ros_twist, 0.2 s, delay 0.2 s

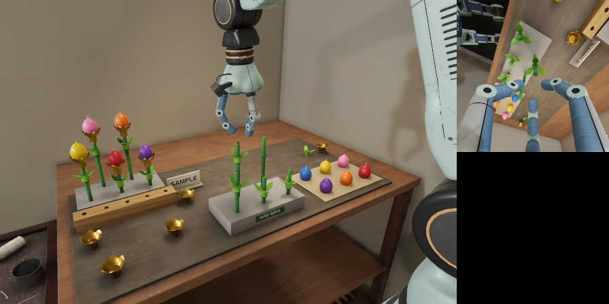R 402 -116 226, -1 -7 -100, 91 -42 3, 33, tips 0 -25 146, 21 12 146, -21 13 146. Base. Camera 31 407 452, 57 -71 -41, -79 -62 -2

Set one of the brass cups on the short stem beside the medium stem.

twist: {linear: {x: -0.022, y: -0.221, z: -0.052}, angular: {x: 0.02, y: 0.00, z: 0.12}}
gripper: {position: 0.048}
thumb: {thumb_x: 0.000, thumb_y: 0.000, thumb_z: 0.000}
index: {index_x: 0.000, index_y: 0.000, index_z: 0.000}
middle: {middle_x: 0.000, middle_y: 0.000, middle_z: 0.000}
cmd_vel: {linear: {x: 0.000, y: 0.000}, angular: {z: 0.00}}
